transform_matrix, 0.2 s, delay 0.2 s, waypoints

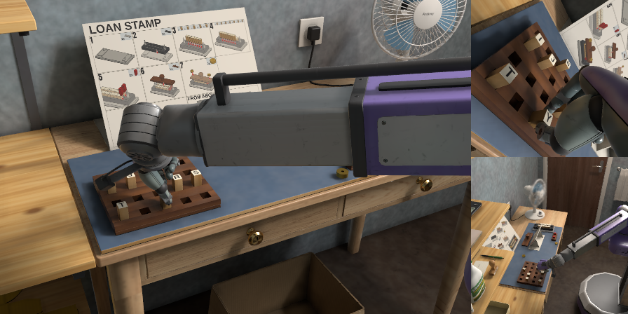R 575 446 56, 2 -35 -94, 100 6 0, 0, tips 15 35 122, 16 63 122, 7 33 78, -8 29 71, -16 30 61. Base. Camera -160 612 566, 80 -33 -50, -38 -93 1
matrix: -0.056 0.998 0.022 0.575 0.937 0.060 -0.345 0.446 -0.346 0.001 -0.938 0.056; gripper: 0.000; thumb: 0.015 0.035 0.122; index: 0.016 0.063 0.122; middle: 0.007 0.033 0.078; ring: -0.008 0.029 0.071; little: -0.016 0.030 0.061
base: 0.000 0.000 0.000

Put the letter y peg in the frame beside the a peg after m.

matrix: -0.064 0.998 0.025 0.575 0.936 0.069 -0.344 0.446 -0.345 0.001 -0.939 0.073; gripper: 0.001; thumb: 0.016 0.047 0.117; index: 0.018 0.051 0.119; middle: 0.007 0.032 0.074; ring: -0.008 0.028 0.067; little: -0.016 0.030 0.059
